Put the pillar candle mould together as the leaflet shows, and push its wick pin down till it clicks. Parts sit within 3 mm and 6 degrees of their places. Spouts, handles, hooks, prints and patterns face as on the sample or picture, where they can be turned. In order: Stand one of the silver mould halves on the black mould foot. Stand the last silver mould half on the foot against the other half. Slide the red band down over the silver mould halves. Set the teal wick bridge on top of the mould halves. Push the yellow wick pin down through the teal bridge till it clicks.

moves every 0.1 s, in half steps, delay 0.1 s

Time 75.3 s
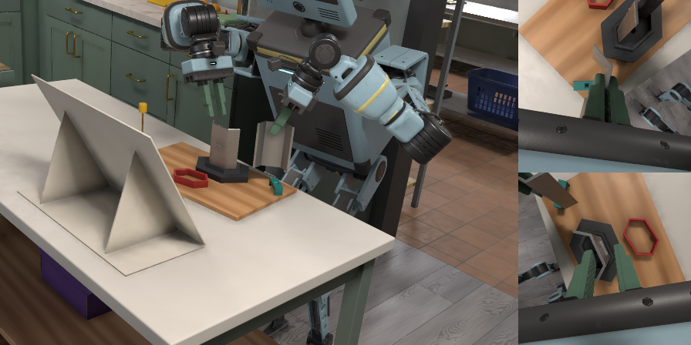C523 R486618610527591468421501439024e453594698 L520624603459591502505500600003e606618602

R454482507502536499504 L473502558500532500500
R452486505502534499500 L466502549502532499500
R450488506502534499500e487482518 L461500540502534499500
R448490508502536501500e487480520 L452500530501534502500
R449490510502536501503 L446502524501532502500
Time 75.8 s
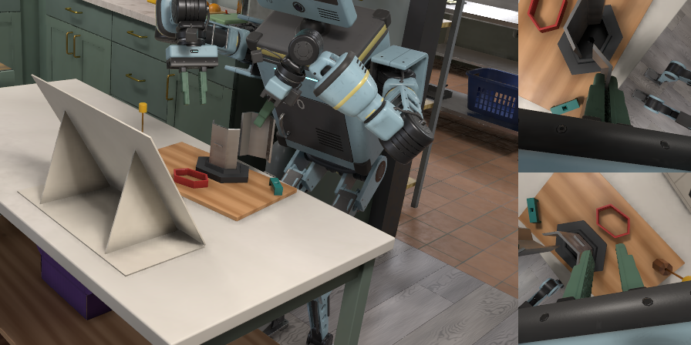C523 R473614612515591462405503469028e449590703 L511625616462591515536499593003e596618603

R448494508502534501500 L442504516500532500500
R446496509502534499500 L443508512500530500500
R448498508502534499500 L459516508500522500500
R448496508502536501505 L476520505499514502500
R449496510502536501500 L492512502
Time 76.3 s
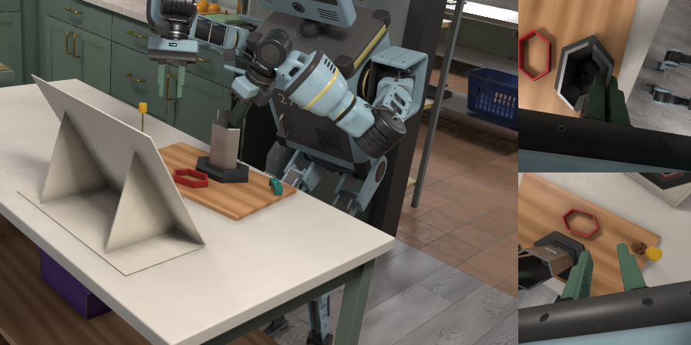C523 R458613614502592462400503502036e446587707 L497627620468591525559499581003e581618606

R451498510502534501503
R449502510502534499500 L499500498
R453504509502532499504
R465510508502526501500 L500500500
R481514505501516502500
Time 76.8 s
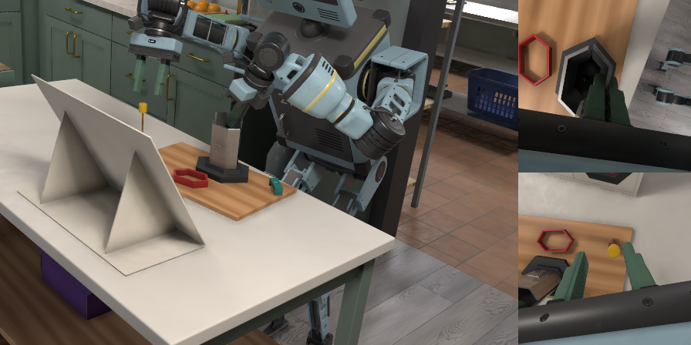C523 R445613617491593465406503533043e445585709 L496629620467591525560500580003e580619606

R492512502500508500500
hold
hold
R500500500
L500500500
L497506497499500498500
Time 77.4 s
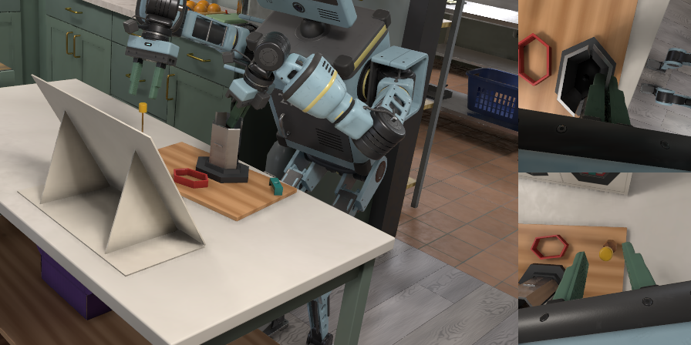C523 R443615617488593466408503539043e444586710 L496628620467591525560500580003e580619606

L496514493
L496518495
L498518499
L500514500
L500510500500500500514
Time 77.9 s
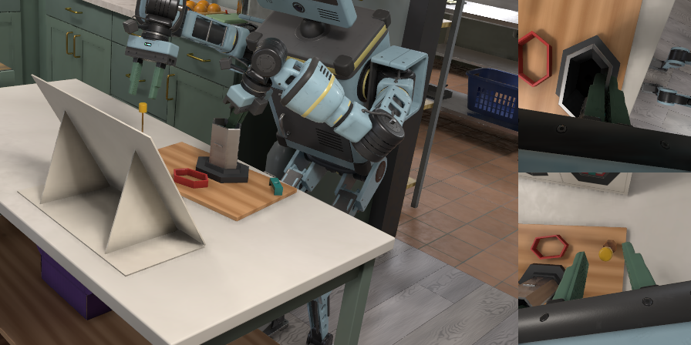C523 R443615617488593466408503539043e444586710 L496632619468591524560500580003e580620606

hold
L500504500
hold
hold
hold
L500478500
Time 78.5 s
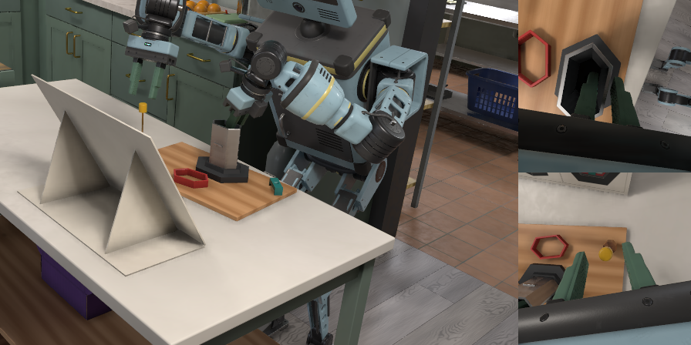C523 R443615617488593466408503538043e444586710 L496634619468591524560500580017e581621606

L498456499500500500511
L491430492501498502500e490446501
L482418480501494502517e482422503
L461438457501492502500
L443474437502492501510
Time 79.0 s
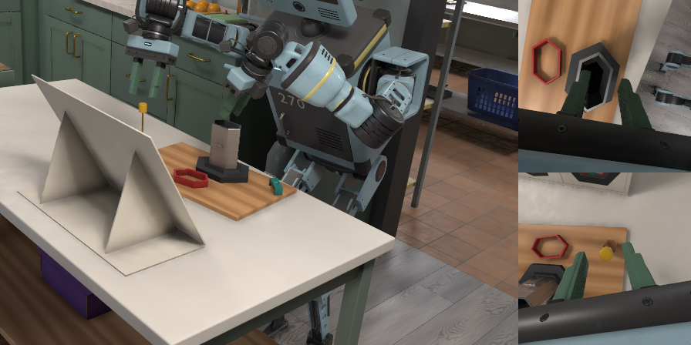C523 R443615617488593466408503538043e444585710 L494620617466591524558500582042e578610606

L436512429501492502500
L441544432501492502509
L453572445501492504500
L466590460499492504507
L476602474499492502500
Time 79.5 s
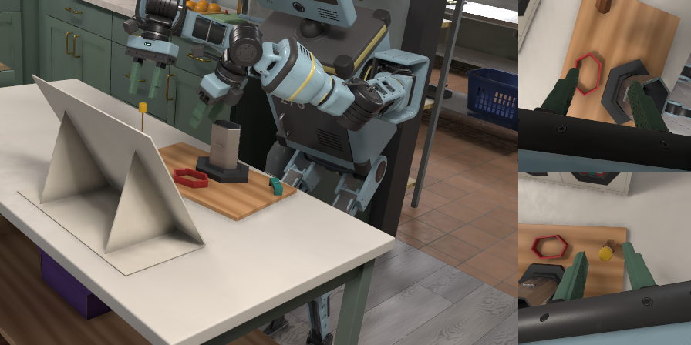C523 R443615617488593466408503539043e444586710 L479624600463590523552499585061e565606612

L485600483501494502500
L493578491501496502500
L499554498501496502500
L500528500
L500508500500500500503
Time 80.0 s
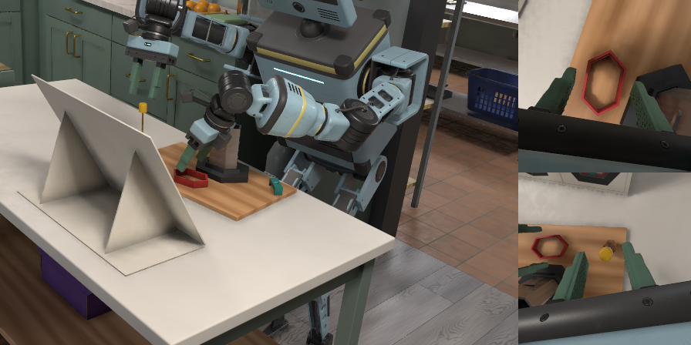C523 R443615617488593466408503538043e444586710 L475647596460589522547500588068e566618612

hold
hold
hold
hold
L500518500
L499534498
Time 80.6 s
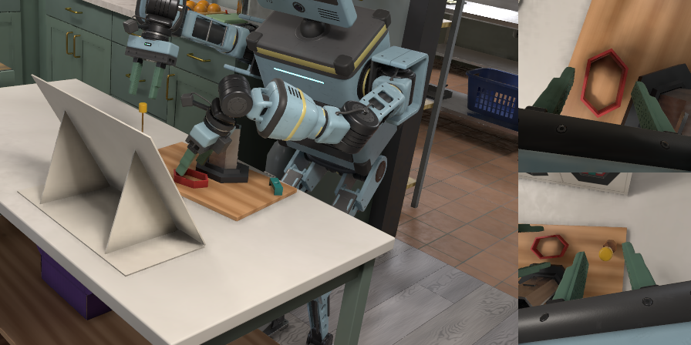C523 R443615617488593466408503538043e444586710 L475648596460589522547500588071e566619612

L501536498
L502524499
L501512502
hold
hold
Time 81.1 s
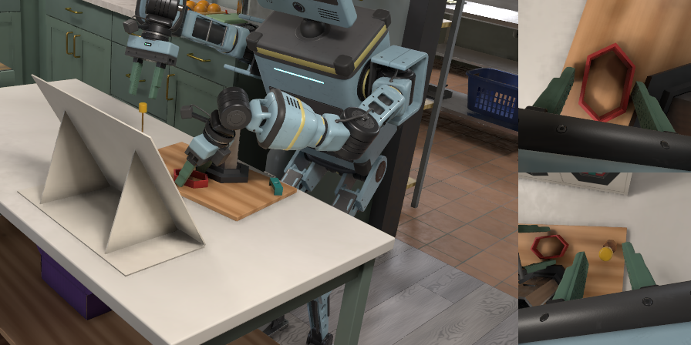C523 R443615617488593466408503538043e444586710 L476655596460589522548500588071e567623612

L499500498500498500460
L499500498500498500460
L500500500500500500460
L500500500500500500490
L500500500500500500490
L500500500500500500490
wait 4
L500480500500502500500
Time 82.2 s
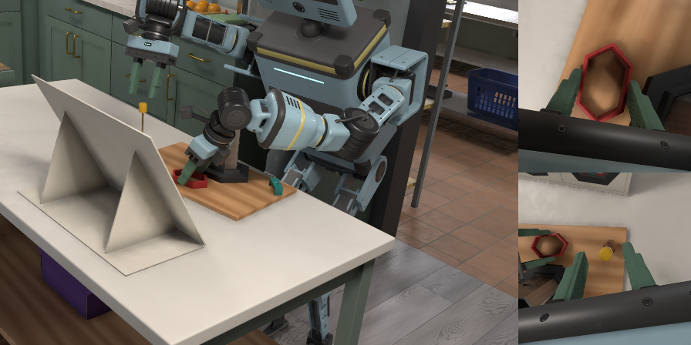C523 R443615617488593466408503538043e444586710 L475655595460589521547500588054e567623612

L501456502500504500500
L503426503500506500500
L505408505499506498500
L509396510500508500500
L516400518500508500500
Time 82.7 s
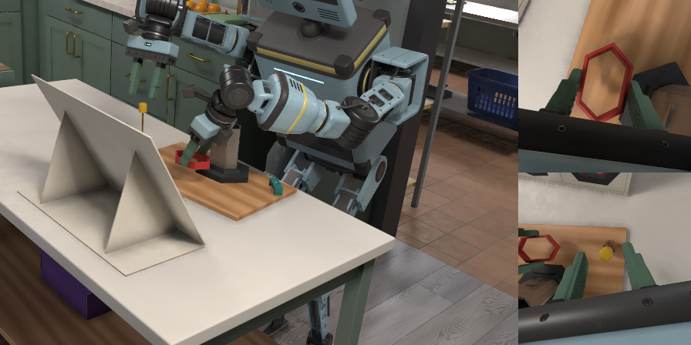C523 R443615617488593466408503538043e444586710 L476641596461589523550500587055e565614612

L530410531500510500500
L544426544500510500500
L558460558502510499500
L567490566502508499500
L552514552502506499500
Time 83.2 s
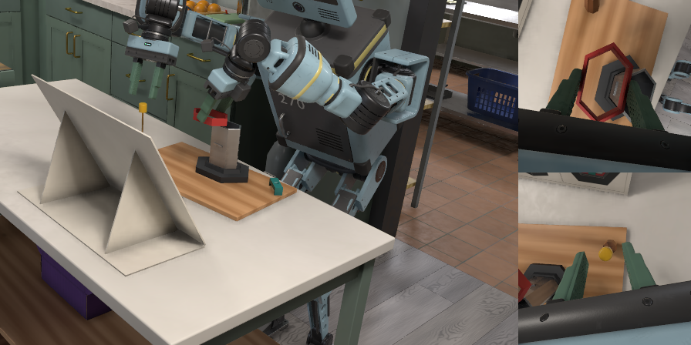C523 R443615617488593466408503538043e444586710 L485619606463589526557500582054e571607609

L532522532
L513518517501502498500
hold
L500502500500502500500
hold
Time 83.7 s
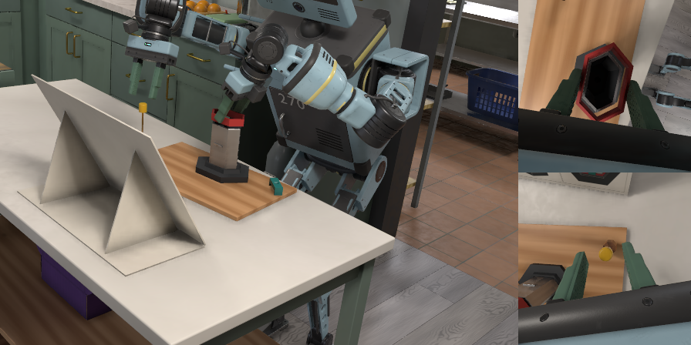C523 R443615617488593466408503538043e444586710 L493622614465589527560499580054e579612606

hold
L498506501
L498512501
L498516501
L500520500
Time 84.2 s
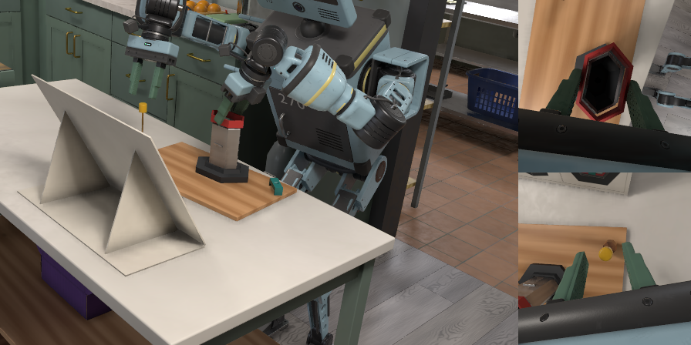C523 R443615617488593466408503538043e444586710 L493624614464589528560499580054e579613606

L500528500
L500538500
L499544498
L499544498
L500540500
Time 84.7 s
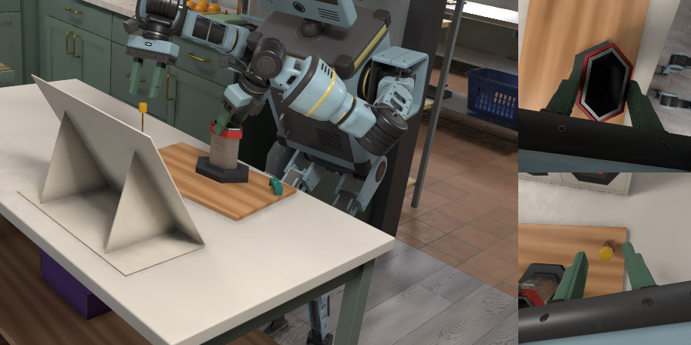C523 R443615617488593466408503538043e444586710 L493631614464589527560500580054e581617606

L499536502
L497530503
L497528503
L497530503
L496528501
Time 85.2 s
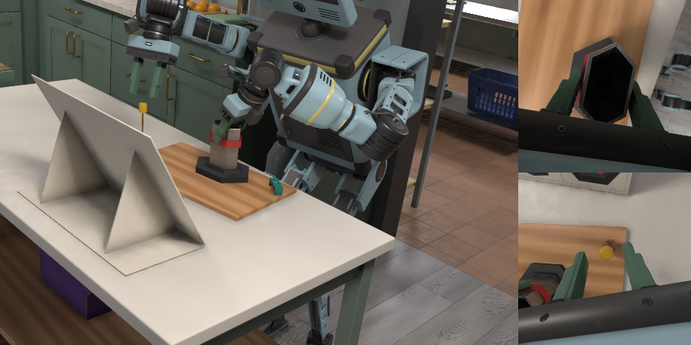C523 R444615618488593466408503538043e444586710 L493636614464589527560500580054e582620606

L498516501
L500506500499500498514
L500502500
L500500500
hold
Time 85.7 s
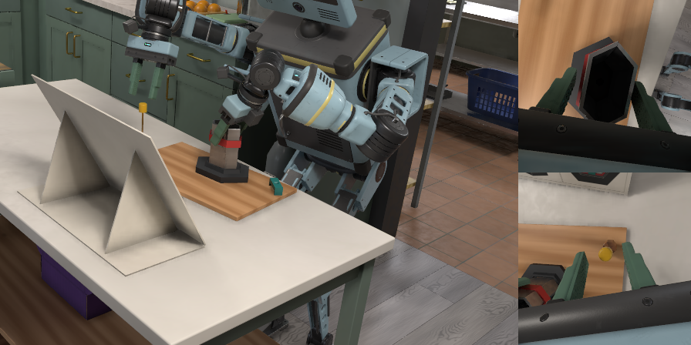C523 R443615617488593466408503539043e444586710 L493636614464589528560500580068e582620606

hold
hold
L500480500500496500500
L501460498500492500503
L507442494500484500500
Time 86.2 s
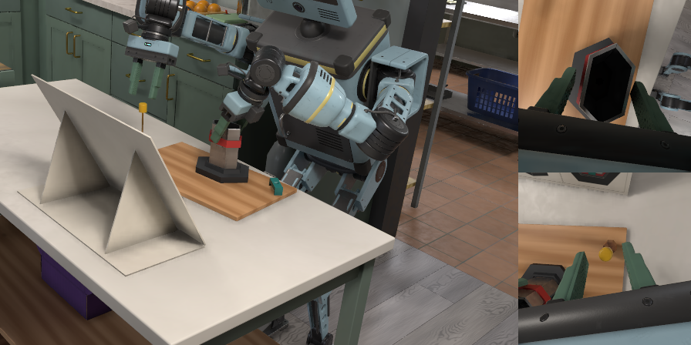C523 R443615617488593466408503538043e444586710 L493633614464589527559500581068e582619606

L518438489500474500500
L530460481500468500500
L541492476500466500503
L546516472501466502500
L550530471501466502500
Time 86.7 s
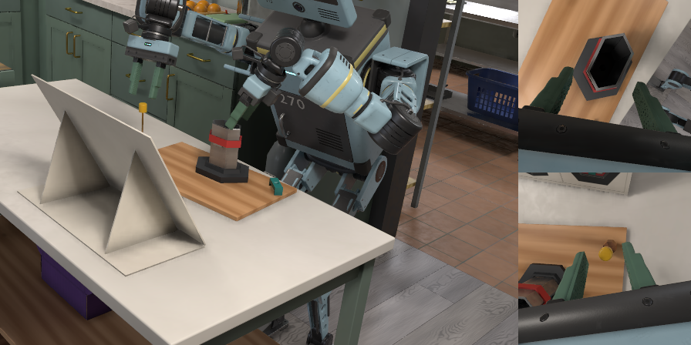C523 R443615617488593466408503538043e444586710 L501624610457589516535500594074e588614604

L552540471500464500500
L554546470500464500500
L553548468500466500500
L553550468500466500504
L554552470500466500500
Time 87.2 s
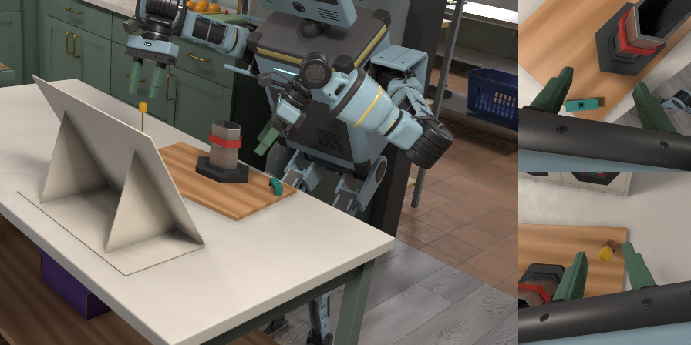C523 R443615617488593466408503538043e444586710 L515635601454589500502501600074e608620603

L550554471500468500503
L536548479500476500500
L521538488500484500500
L509522495500492500500
hold
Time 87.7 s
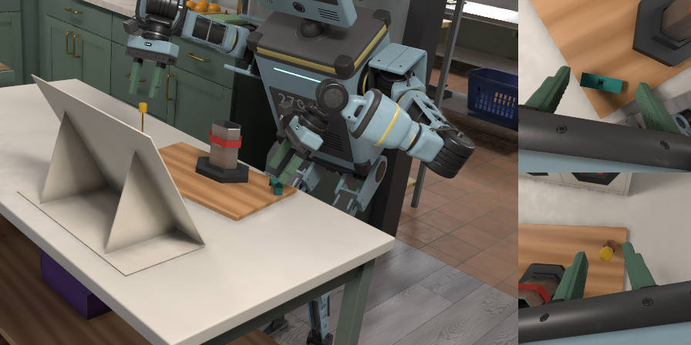C523 R443615617488593466408503538043e444586710 L525648596454588490479501598081e622626605

hold
hold
L500516500500500500495
L500532500500500500491
L500532500
L500522500
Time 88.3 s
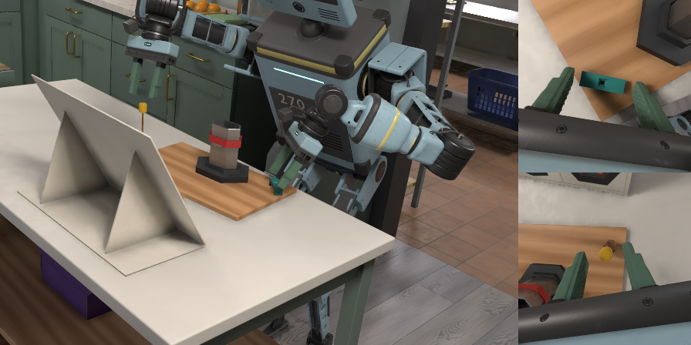C523 R443615617488593466408503538043e444586710 L525651596455588489478501598072e623627606

hold
L500502500
L500500500500500500460
L500500500500500500460
L500500500500500500460
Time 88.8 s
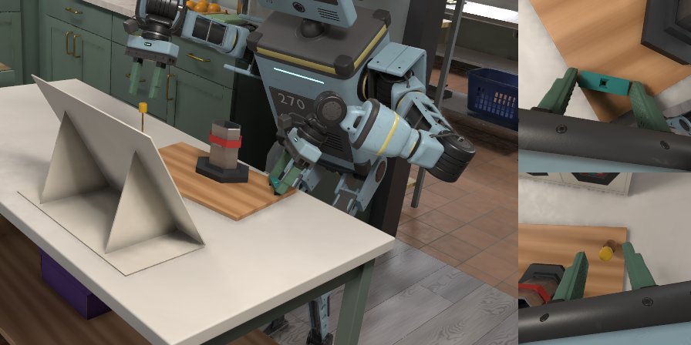C523 R443615617488593466408503538043e444586710 L525654596454588489479501598058e624629606

L500500500500500500490
L500500500500500500490
L500500500500500500490
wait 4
L500482500500506500500
L499462502500512500500
L497436503500520500500
L495418505500528500500
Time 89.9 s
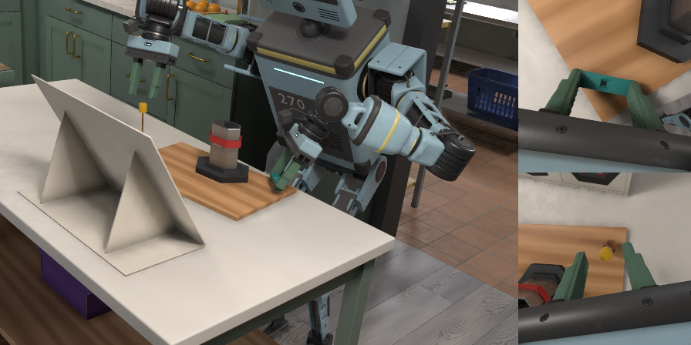C523 R443615617488593466408503538043e444586710 L525650596454588491483501599056e623627606

L490410509500532500500
L482412511500534500500
L475422515500534500500
L468434519500534500500
L457448525500534500500
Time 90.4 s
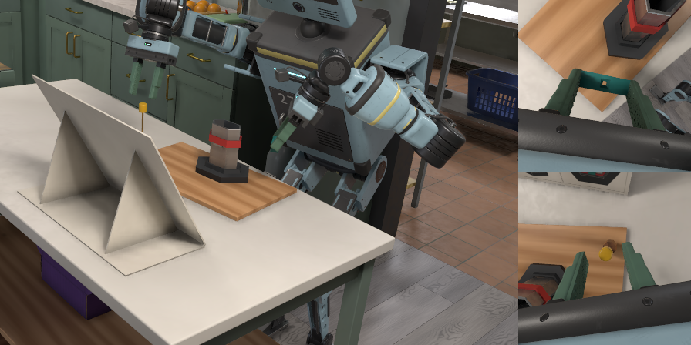C523 R443615617488593466408503539043e444586710 L522627599454588506513500599056e613618603

L448460529500534500500
L435476535500532500500
L426490540500532500500
L425502542500532500500
L428508539500532500500
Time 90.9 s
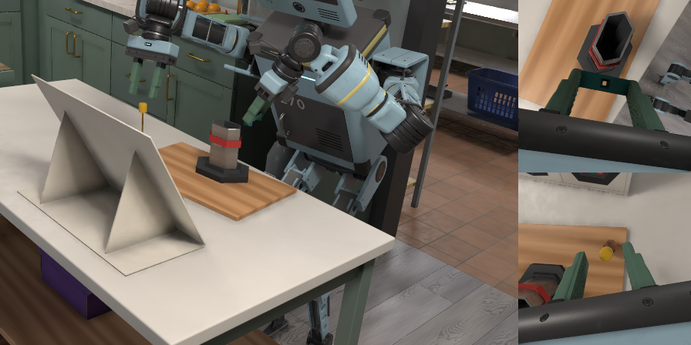C523 R443615617488593466408503538043e444586710 L506618607458589520544500590056e592612603

L446514530500524500500
L468520518500514500500
L487514506501506502500
hold
hold
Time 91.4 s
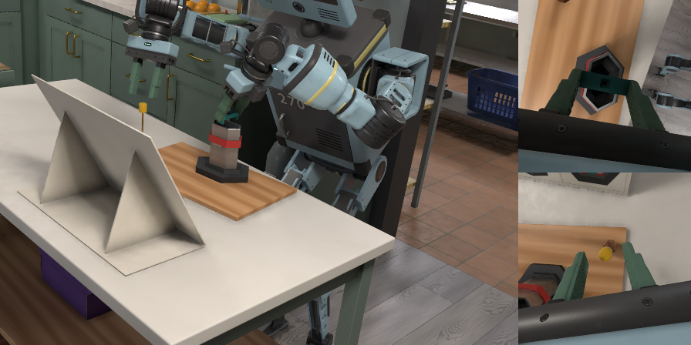C523 R443615617488593466408503538043e444586710 L493622614463589528560500580056e579612606

R500500500
L500500500
L500506500
R500504500500500500495 L501512502
R502522499 L501516502
R502542499500500500493 L500518500
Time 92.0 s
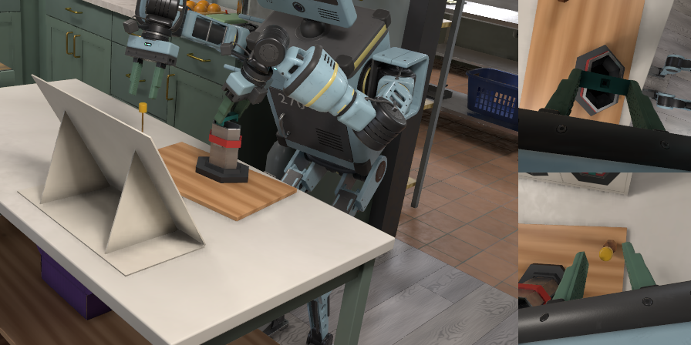C523 R443615617488593466408503538041e444586710 L493623614463588528560500580056e580613606

R502540499 L498516499
R500524500 L498512501
R501510502
hold
R500500500 L500504500
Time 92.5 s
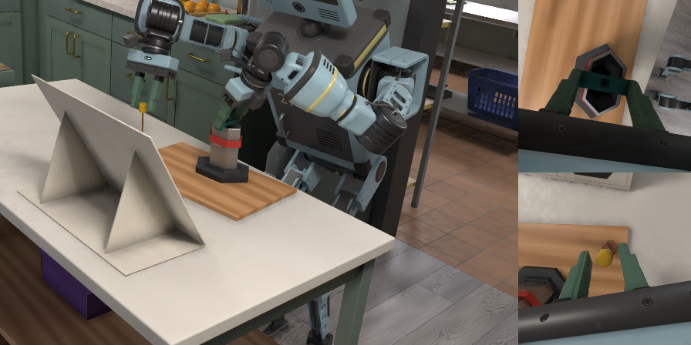C523 R444623617488593466408503539034e442590710 L493626614462588528560500580056e580615606

R499500498500500500466 L500504500500500500514
hold
R500500500
hold
hold
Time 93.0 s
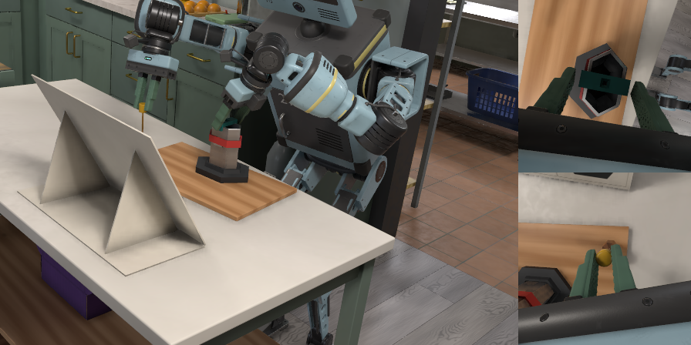C523 R444623617488593466408503539017e442590710 L493626614462588528560500580070e581616606

hold
R500480500 L504480499500496500500
R500456500 L507462496500490500506
R500432500 L519452486500480500500
R504420499501498502500 L531450477500472500500
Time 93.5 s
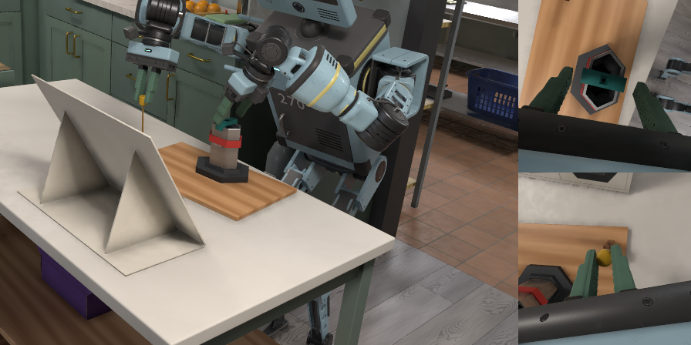C523 R444617617489593466408503538017e443587710 L494621613461588526556500583076e581613605

R532418497501494502500 L536450473501466502500
R562426497500490500500 L538456473501464502503
R582438497498486501500 L539458470500464500500
R597450497498484501500 L539458470500464500500
R601456498500484500500 L540460472501466502500
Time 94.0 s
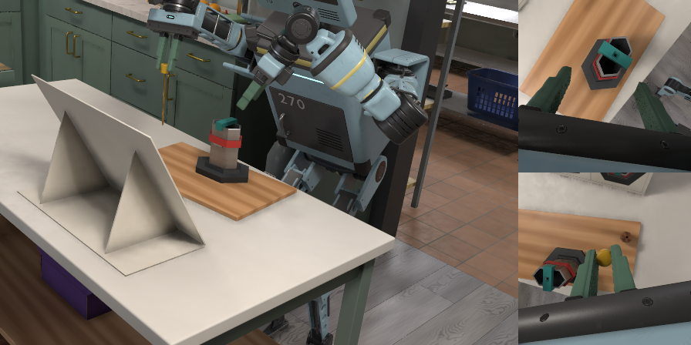C523 R458597617491593464405502530017e452577707 L505608606454588512525500597079e590607603

R603456498501484502500 L542462471501466502503
R605458495498484501500 L541460470500464500500
R597462497498486501500 L539460470500464500500
R577474499500488500500 L540462472498464501500
R554488499500490500500 L542462471498464501505e538468504
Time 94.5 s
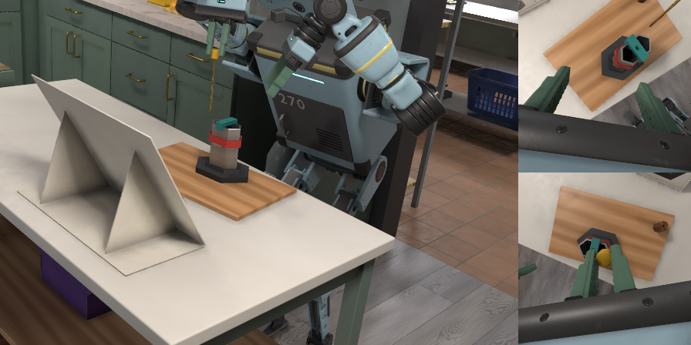C523 R486586616495593462401501516017e463570702 L516597598451587495491500600082e599601603

R527496499 L540462472501466502500e537458506
L538462473501468502504e540456509
L531472479500474500500e525468507
R500500500 L523480485500482500500e514482504
L510492493500492500500
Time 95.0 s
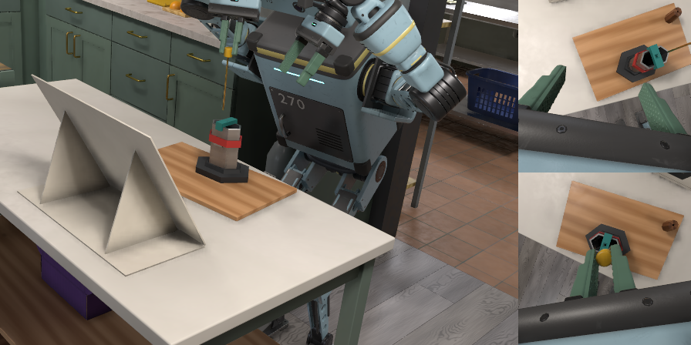C523 R491585616496593462401501513017e467569701 L526588591454587481463500593091e609592605

L503498497
hold
L500500500500500500500
R502500499
R510508493
R519518486501500502500
R516522489
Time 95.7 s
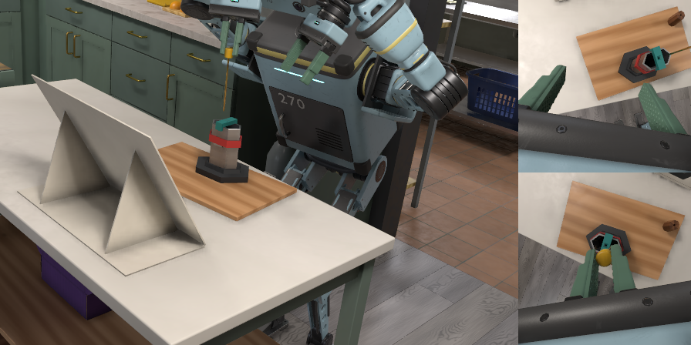C523 R492585616496593462401501513017e467569700 L527587591454587480461500592091e610591605

R505520496
R500522500
R498528501
R500546500
R500564500
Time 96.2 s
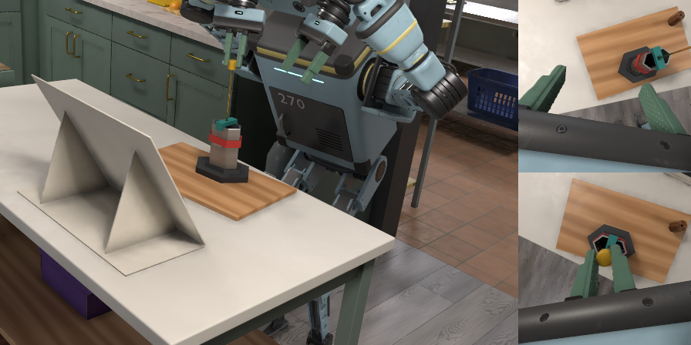C523 R494592614495593462401500513017e466572699 L527587591454587480461500592091e610591605

R499578498e473530499
R500584500e471532502
R502578501
R500568500
R500552500
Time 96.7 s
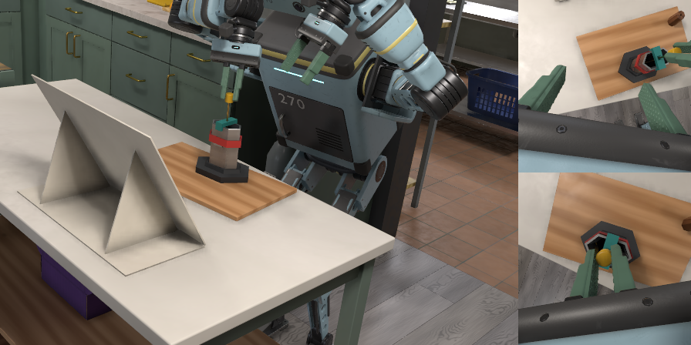C523 R494612614495593462401500513017e459580699 L527587591454587480461500592091e610591605

R500536500
R500528500
R499526498
R499532498
R499534496504498499500
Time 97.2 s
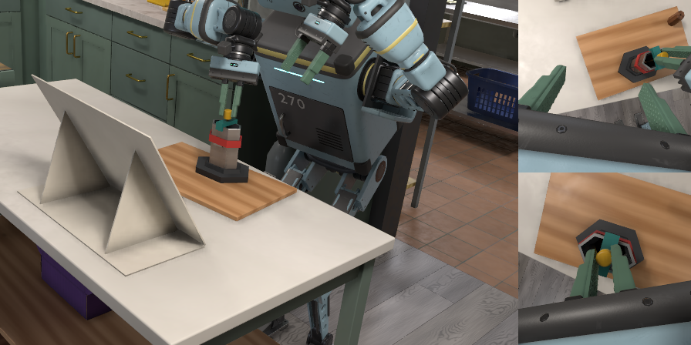C523 R494621614495592462401500513017e456584699 L527587591454587480461500592091e610591605

R499530498
hold
hold
R500512500
R500502500
R500498500
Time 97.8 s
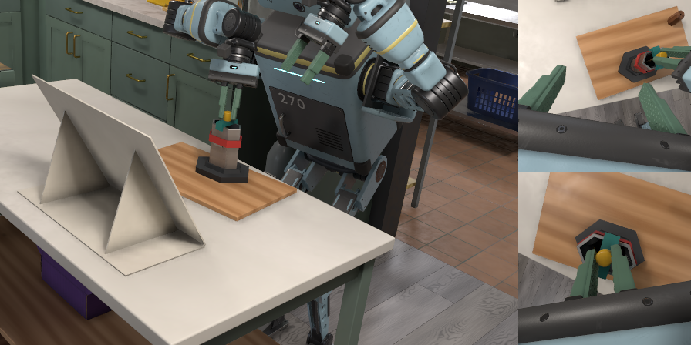C523 R494622614495592462401500512017e456585699 L527587591454587480461500592091e610591605

hold
hold
R502498501500500500515
hold
hold
